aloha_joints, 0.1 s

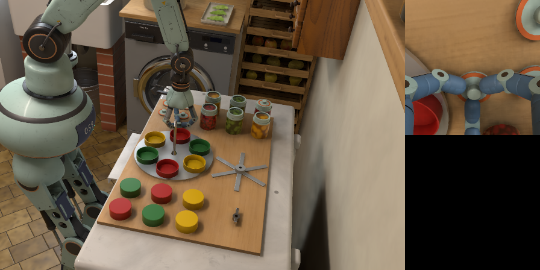R joints -12 33 124 -3 19 -39, 385 84 18, 0 0 -100, 59 81 0, 18, tips 0 -17 133, 15 9 133, -16 9 133. Torso joints 314. Base. Camera 632 -1138 885, -11 80 -59, 98 18 8
[-0.208, 0.576, 2.161, -0.052, 0.324, -0.679, 0.13, 0.000, -0.017, 0.133, 0.015, 0.009, 0.133, -0.016, 0.009, 0.133, 0.314, 0.000, 0.000, 0.000]

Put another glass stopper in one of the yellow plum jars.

[-0.209, 0.579, 2.163, -0.053, 0.318, -0.677, 0.08, 0.000, -0.013, 0.133, 0.010, 0.006, 0.133, -0.012, 0.007, 0.133, 0.314, 0.000, 0.000, 0.000]
